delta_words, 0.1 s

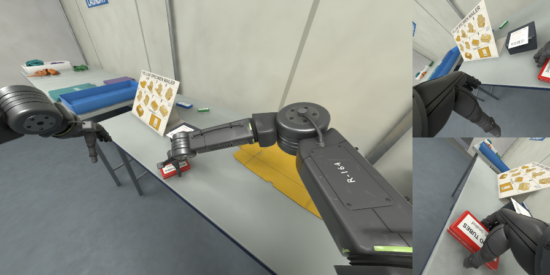R -125 439 395, 0 100 0, -53 0 85, 73, tips 13 -4 104, 18 82 106, 3 81 105, -11 82 102, -23 83 89. L -329 291 339, 0 100 0, 15 0 -99, 81, tips 13 10 103, 18 -89 104, 3 -90 105, -11 -90 102, -24 -88 86. Base. Head -9 36. Camera 1235, 0 59 81, 100 0 0

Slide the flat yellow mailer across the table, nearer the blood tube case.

R up 4 close 2t500500500i500500499m500500500r500500500l500500500 L right 0 tipaway 0
